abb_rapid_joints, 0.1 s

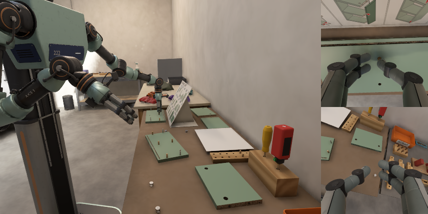R joints -12 15 136 15 -74 67, 481 -243 284, 73 12 -67, 44 -84 33, 14, tips 0 -16 145, 12 15 146, -12 15 147. L joints 13 47 43 50 -71 64, 374 655 48, 0 0 -100, 15 -99 0, 11, tips 0 13 144, 12 -15 147, -12 -14 146. Torso joints 819. Base. Camera 692 -763 458, -20 95 -25, 98 20 -4
T_ROB_R: MoveAbsJ [-12.4,15.2,136.1,14.6,-74.2,66.7], vmax, fine, tool0;
T_ROB_R: g_MoveTo 14.0;
T_ROB_R: Set_thumb [0.0,-16.1,145.3];
T_ROB_R: Set_index [11.5,14.9,146.4];
T_ROB_R: Set_middle [-11.5,15.0,146.9];
T_ROB_L: MoveAbsJ [12.7,47.4,43.3,49.9,-70.8,64.1], vmax, fine, tool0;
T_ROB_L: g_MoveTo 10.7;
T_ROB_L: Set_thumb [0.0,13.4,143.8];
T_ROB_L: Set_index [11.5,-14.7,146.6];
T_ROB_L: Set_middle [-11.5,-14.1,146.3];
Set_torso [818.8];
Set_base [0.0,0.0,0.0];

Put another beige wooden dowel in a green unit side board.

T_ROB_R: MoveAbsJ [-12.0,14.1,136.1,14.1,-75.0,65.8], vmax, fine, tool0;
T_ROB_R: g_MoveTo 14.4;
T_ROB_R: Set_index [11.5,14.7,146.4];
T_ROB_R: Set_middle [-11.5,14.1,146.1];
T_ROB_L: MoveAbsJ [14.1,46.5,40.6,48.3,-69.6,63.1], vmax, fine, tool0;
T_ROB_L: g_MoveTo 13.4;
T_ROB_L: Set_thumb [0.0,17.0,145.9];
T_ROB_L: Set_index [11.5,-14.5,146.5];
T_ROB_L: Set_middle [-11.5,-14.5,146.4];
Set_torso [818.0];
Set_base [-0.1,0.1,0.0];
